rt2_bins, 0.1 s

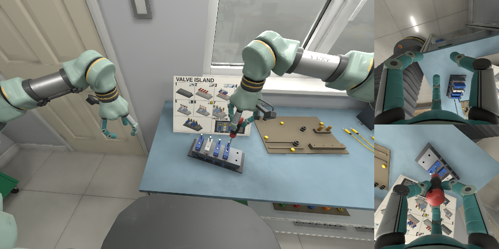R 481 -139 1024, 0 1 -100, 1 100 1, 25, tips 0 -21 146, 17 9 145, -19 10 146. L 457 278 980, 0 1 -100, 96 27 0, 62, tips 0 39 147, 34 -19 146, -34 -20 146. Base. Head 5 46. Camera 107 7 1393, 69 6 -72, 8 -100 0

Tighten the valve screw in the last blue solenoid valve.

0 127 128 129 128 128 173 237 128 128 128 129 128 128 128 128 128 128 128 128 128 128 128 143 128 128 128 128 128 128 128 128 128 128 128 128 128 128
